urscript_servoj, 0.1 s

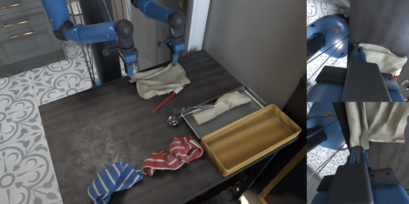R joints -40 -5 115 0 -110 -49, 324 -13 53, 0 0 -100, 100 -2 0, 16. L joints 5 -19 121 0 -102 83, 317 235 19, 1 0 -100, 100 -4 1, 3. Torso joints 650. Base. Camera 1106 -290 790, -58 30 -76, 46 89 -1
servoj([-0.6940, -0.0829, 2.0110, -0.0007, -1.9248, -0.8597]) # right
rq_move(211) # right
servoj([0.0822, -0.3245, 2.1174, 0.0002, -1.7881, 1.4484]) # left
rq_move(248) # left
set_torso([0.650])
set_base([0.000, 0.000, 0.0000])

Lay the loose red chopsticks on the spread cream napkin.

servoj([-0.6688, -0.0014, 1.9365, -0.0004, -1.9315, -0.9284]) # right
servoj([0.0819, -0.3231, 2.1139, -0.0005, -1.7875, 1.4485]) # left
rq_move(242) # left
set_base([0.000, 0.000, -0.0003])
